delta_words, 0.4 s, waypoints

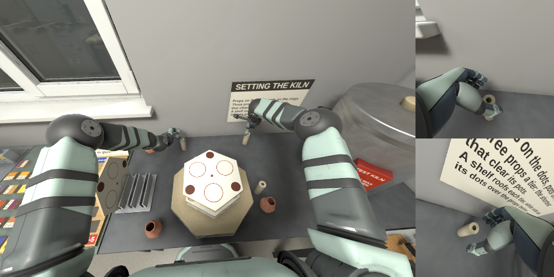R 230 560 553, -9 99 -6, 48 9 87, 62, tips 13 2 105, 18 77 105, 3 77 105, -11 77 102. L -147 572 520, 60 71 38, 55 -2 -83, 61, tips 12 -2 105, 18 -76 106, 3 -76 106, -11 -77 102. Base. Head -4 49. Camera 699, 0 75 66, 100 0 0

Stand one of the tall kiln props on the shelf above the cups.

R right 6 down 19 away 19 tipaway 4 ccw 3 tipright 5t500500500i500500500m500500500r500500500 L down 3 away 2 tipaway 1 tipleft 1 open 1t500501500i500500500m500500500r500500500 B500500500
